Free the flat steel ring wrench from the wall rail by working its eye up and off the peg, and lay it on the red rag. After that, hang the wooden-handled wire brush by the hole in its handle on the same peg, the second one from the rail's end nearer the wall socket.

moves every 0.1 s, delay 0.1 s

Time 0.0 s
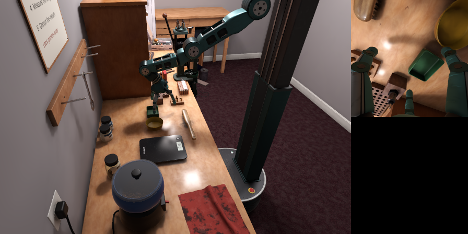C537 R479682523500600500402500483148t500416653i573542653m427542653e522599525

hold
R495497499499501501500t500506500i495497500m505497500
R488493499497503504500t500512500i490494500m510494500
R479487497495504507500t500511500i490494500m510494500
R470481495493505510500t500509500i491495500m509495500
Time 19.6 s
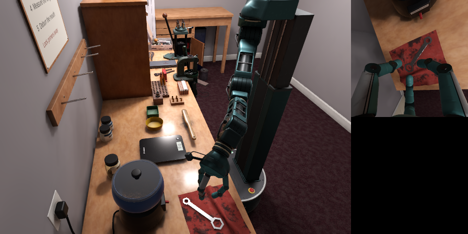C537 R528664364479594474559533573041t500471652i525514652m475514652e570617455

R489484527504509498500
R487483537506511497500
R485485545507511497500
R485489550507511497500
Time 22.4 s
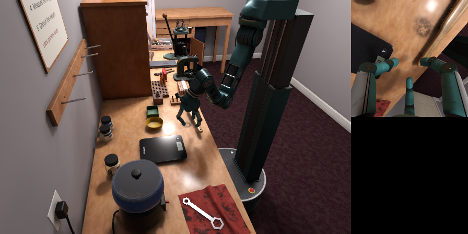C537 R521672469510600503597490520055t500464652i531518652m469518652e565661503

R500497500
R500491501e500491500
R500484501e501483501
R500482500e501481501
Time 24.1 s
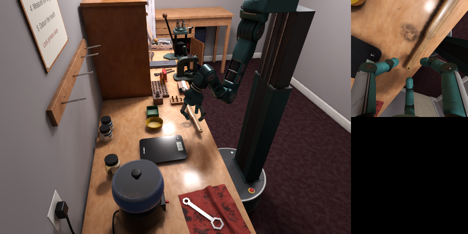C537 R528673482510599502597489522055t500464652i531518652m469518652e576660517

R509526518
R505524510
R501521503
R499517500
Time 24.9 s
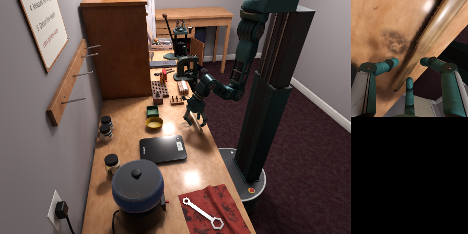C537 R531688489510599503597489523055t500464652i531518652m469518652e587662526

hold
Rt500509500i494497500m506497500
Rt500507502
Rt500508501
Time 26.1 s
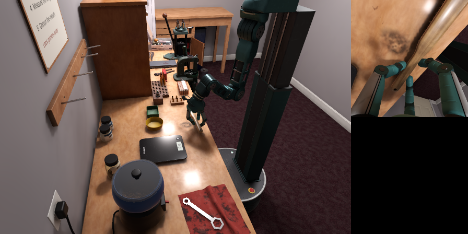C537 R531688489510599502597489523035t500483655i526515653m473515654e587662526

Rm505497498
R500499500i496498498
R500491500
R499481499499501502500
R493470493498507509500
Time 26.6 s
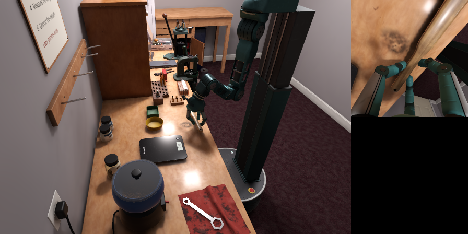C537 R531685489510599502597490522034t500483655i526515653m474515653e585662525

R487461486498512516500
R482458481496515518500
R478458478494516519500
R474459477494515518500
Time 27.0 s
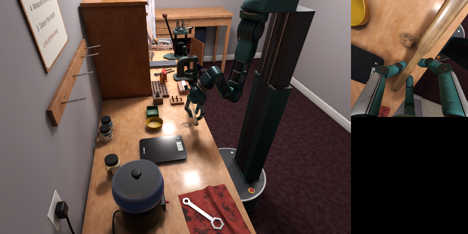C537 R524668482486599497599514504034t500483655i526515653m474515653e580661517

R472460477493515516500
R469462478492515515500
R467464479491514514500
R464466480489513514500
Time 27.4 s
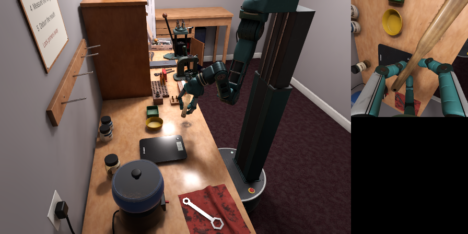C537 R510651472461592491591536478034t500483655i526515653m474515653e572655504

R462469480487513513500
R460472481486513512500
R458473482484513513500
R456474482483512513500
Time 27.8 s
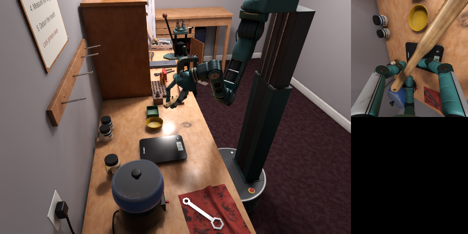C537 R492637463442580483576545453034t500483655i526515653m474515653e564649496

R456476483483511512500
R455477484482510512500
R455479484481509512500
R453480485481509512500
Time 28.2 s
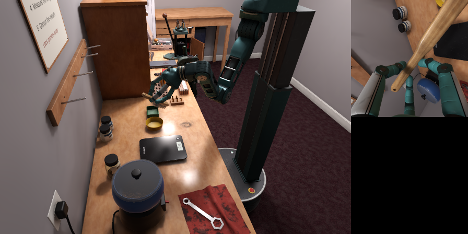C537 R472626455426562475558541429034t500483655i526515653m474515653e556643491

R453481486480509512500
R452484487478509513500
R451488488477508513500
R455495490476507512500
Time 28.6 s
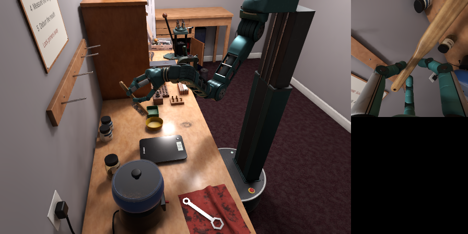C537 R450618448412538470541524412034t500483655i526515653m474515653e547635488

R460502492477506511500
R472506495483504508500
R484506498489502505500
R493504500494501503500
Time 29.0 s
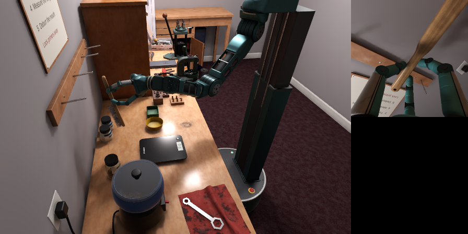C537 R435618445406516469532502405034t500483655i526515653m474515653e542629487

R497502500497501501500
hold
R500501500
hold
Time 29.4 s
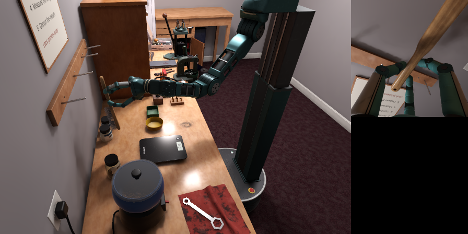C537 R433618445406513469531499405034t500483655i526515653m474515653e541629487

hold
hold
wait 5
R498494503
R496488505500501500500
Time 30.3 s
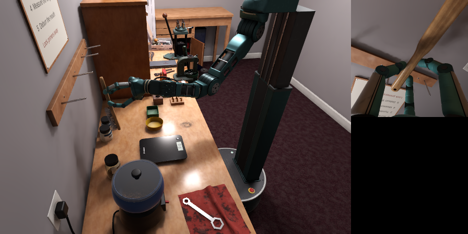C537 R433619445406513469531499405034t500483655i526515653m474515653e541629487

R493484507
R491484508501501500500
R491487506501501500500
R492492504
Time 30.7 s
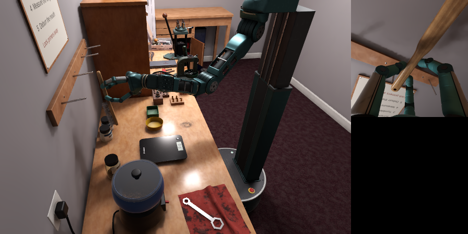C537 R430612448405513471529500404034t500483655i526515653m474515653e538625487

R493496501500501500500
R494500499
R495500499
R495500499
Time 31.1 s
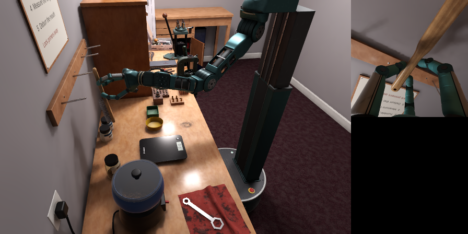C537 R426611448405513472528500404034t500483655i526515653m474515653e536622486

R496500500
R496500500
hold
R497501500
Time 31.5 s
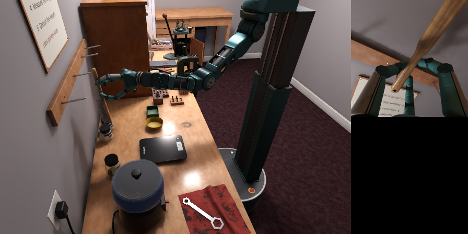C537 R425611448405513472528500404034t500483655i526515653m475515653e535621486

hold
R498500500
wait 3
R499501500
hold
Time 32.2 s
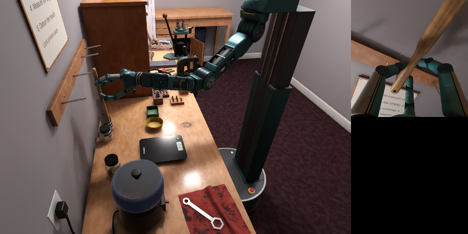C537 R425611448405513472528500404034t500483655i526515653m475515652e535621486

R498502500
R498502499
hold
R498502499
hold
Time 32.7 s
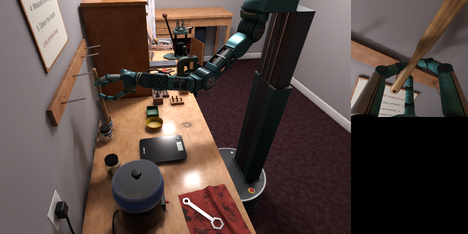C537 R425611447405513472528500404034t500483655i526515653m475515652e535621486

R498501500
R498501500
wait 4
R498500499
R498500498
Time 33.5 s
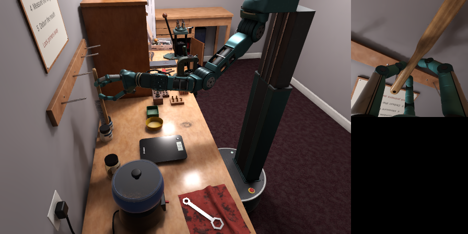C537 R425612447405513472528500404034t500483655i526515653m475515652e535620486

R499500498
hold
R500501498
hold
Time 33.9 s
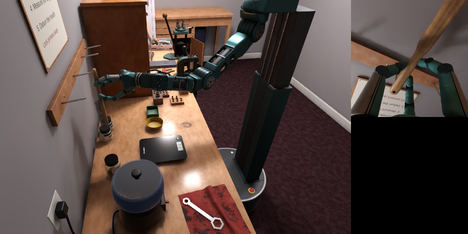C537 R425612447405513472528500404034t500483655i526515653m475515652e535620486

R499501499
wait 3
R499501501
hold
R499501501
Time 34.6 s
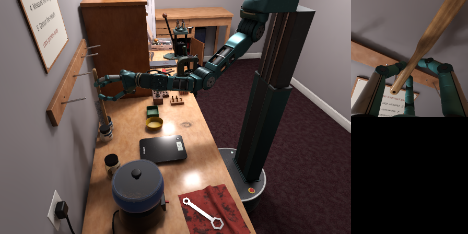C537 R425612447405513472528500404034t500483655i526515653m475515652e535620486

R499501501
R498502501
hold
hold
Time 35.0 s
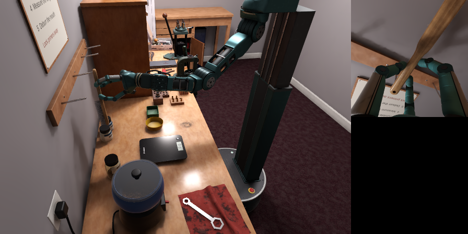C537 R424612447405513472528500404034t500483655i526515653m475515652e535621486

R499501500
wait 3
R498500500
hold
R498499500
R498499500
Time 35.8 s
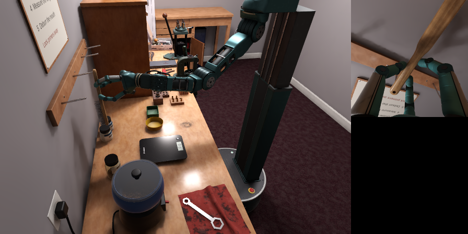C537 R424612447405513472528500404034t500483655i526515653m475515652e535621486

hold
R499499500
R499499500
hold
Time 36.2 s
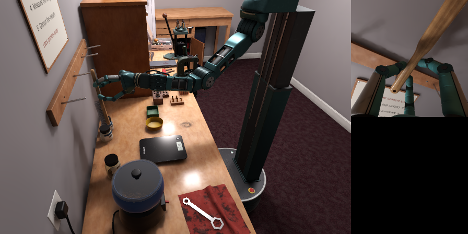C537 R423612447405513472528500404034t500483655i526515653m474515653e534620486

hold
hold
hold
R497499500
R494500500
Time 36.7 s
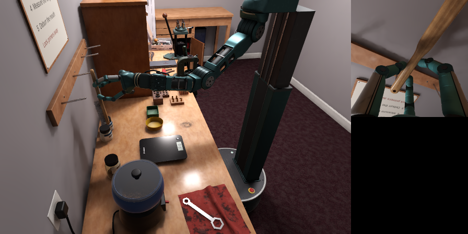C537 R423612447405513472528500404034t500483655i526515653m474515653e534619486

R491501499
R488502498
R486502497
R486501498
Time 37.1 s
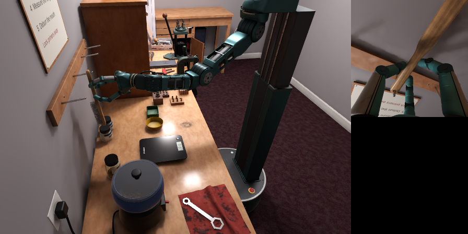C537 R418613446405513472528500404034t500483655i526515653m474515653e530612485

R489501498
R493500499
R497500500
hold
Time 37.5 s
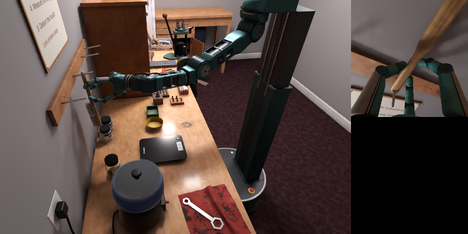C537 R414613446405513472528500404034t500483655i526515653m474515653e527605484

R500500500
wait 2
Rt500509496i499500500m501500500
R501501500t500503499
Rt500499500i501500500m499500500
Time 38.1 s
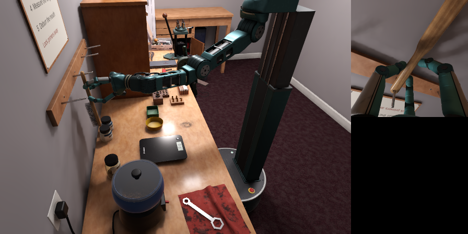C537 R414614446405513472528500404035t500483655i526515653m474515653e527605484

R500501500t500499500i501501500m499501500
Rt500499500i502501500m498501500
R500501500t500499499i503502500m497502500
R503501500t500494499i505503500m495503500
